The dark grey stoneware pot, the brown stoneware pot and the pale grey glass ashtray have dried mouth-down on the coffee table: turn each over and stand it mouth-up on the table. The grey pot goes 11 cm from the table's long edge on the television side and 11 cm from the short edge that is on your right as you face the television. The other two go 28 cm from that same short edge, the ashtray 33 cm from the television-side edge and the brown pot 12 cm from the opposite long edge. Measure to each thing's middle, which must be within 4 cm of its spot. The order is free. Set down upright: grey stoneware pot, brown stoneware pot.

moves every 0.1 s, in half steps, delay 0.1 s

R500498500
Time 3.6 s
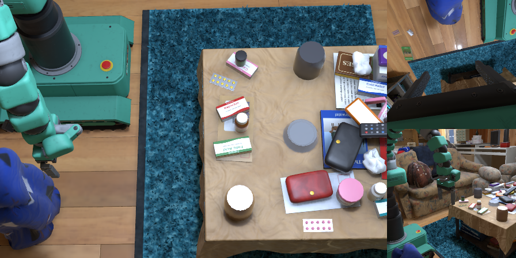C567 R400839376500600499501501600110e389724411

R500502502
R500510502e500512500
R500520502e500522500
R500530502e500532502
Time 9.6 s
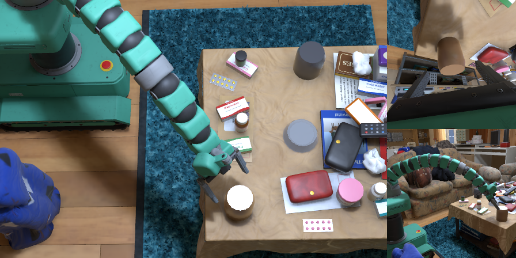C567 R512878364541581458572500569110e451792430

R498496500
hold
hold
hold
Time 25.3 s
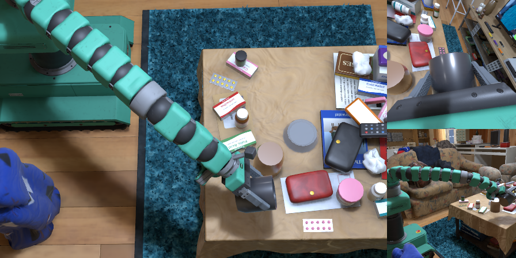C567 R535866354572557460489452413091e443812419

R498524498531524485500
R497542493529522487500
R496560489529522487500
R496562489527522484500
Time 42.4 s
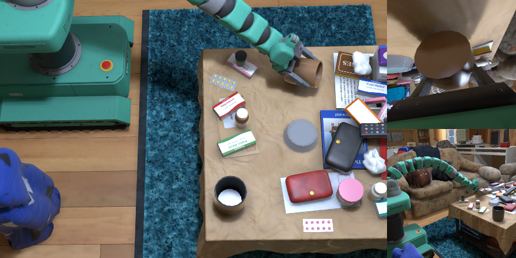C567 R578890457576558469537500593084e486810492

R498492502
R498490502
R498488500
R500488500
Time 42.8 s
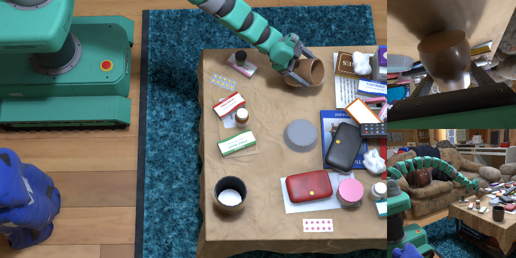C567 R578889457576558469537500593084e486809492

R498488502
R496488501
R491490503502500500500
R489490504502500502500
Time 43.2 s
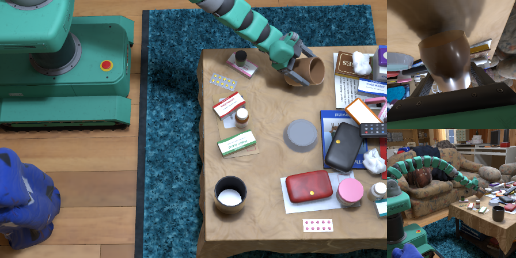C567 R578887457576558469537500593084e485808492

R483490505503500507500
R474492508503500509500
R469496513505500509500
R469498515505500509500
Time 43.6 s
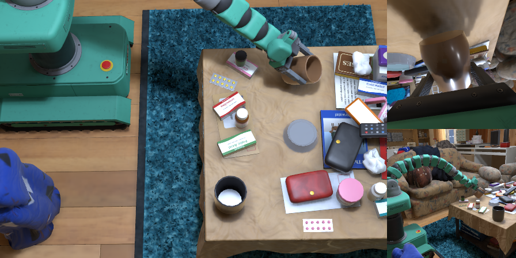C567 R575886458574561470537500593084e484805492

R469500515504500511500
R465502512504500511500
R464506510506500513500
R466504508506500513500
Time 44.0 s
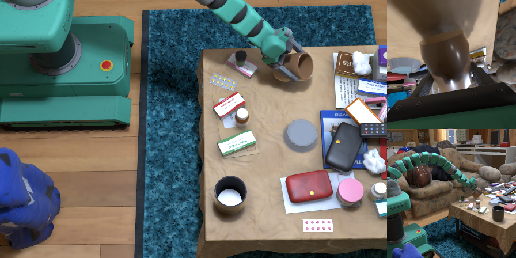C567 R568887461569566472538500593084e482799492

R468508509504500513500
R476504510504498511500
R483502507
R489498504503500505500
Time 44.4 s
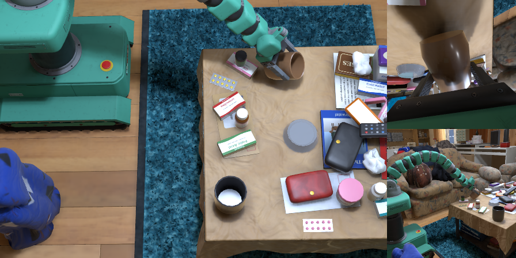C567 R563889463564572473538500593084e482795491

hold
hold
R498496500500500502500
hold
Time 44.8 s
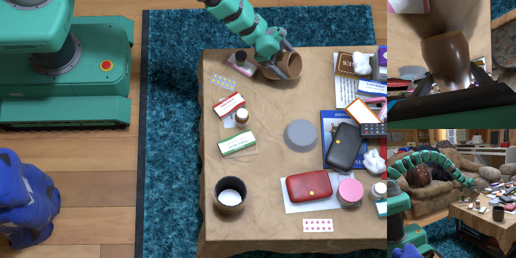C567 R561890464563574475538499593084e481795491

hold
hold
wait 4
R500494498
hold
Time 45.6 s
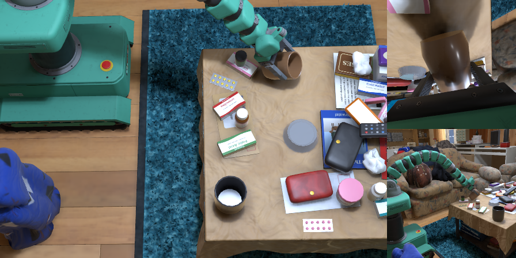C567 R561890464562574475538500593084e481795491

hold
hold
hold
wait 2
Re495508503
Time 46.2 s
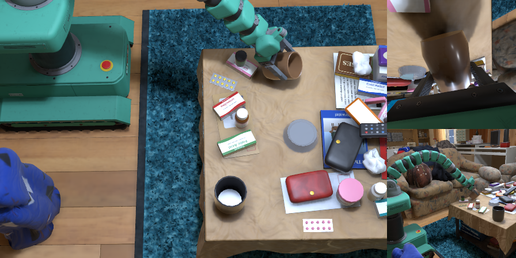C567 R561889464562574475538500593084e481795491

hold
hold
hold
R498498500
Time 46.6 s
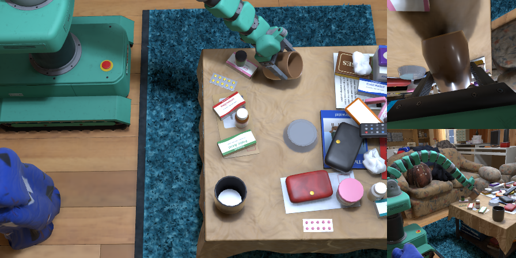C567 R561889463562574475538500593084e480795491

R498498500
hold
Re510496504
hold
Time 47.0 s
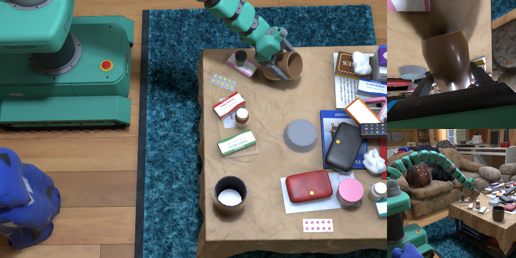C567 R561889463562574475538500593084e480795491

R498498498498500500500
Re509498497
Re486516498
Re480520497
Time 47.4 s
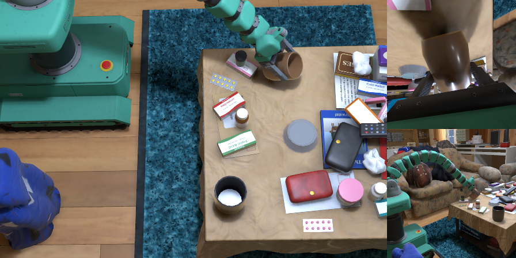C567 R561889463562574474538501592084e481795491

Re474526496
Re471530493
Re467534492
R500498498e462540487
Re456544484
Re451552479
R498500498e444558472
Re435568464
Re428578457
R500498498e427576455
R501496496500500502500e430572457
R507492495e504500499
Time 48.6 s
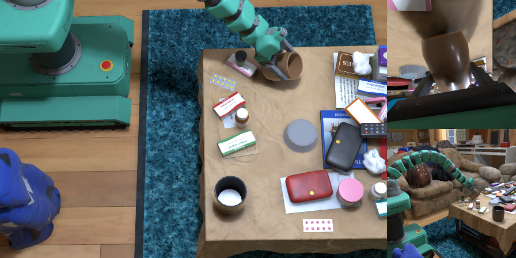C567 R561889463562574474538501593084e481795491

R516486493503500509500e457554458
R524480492504500513500e432606413
R519496518514496523500
R516516574531492532500
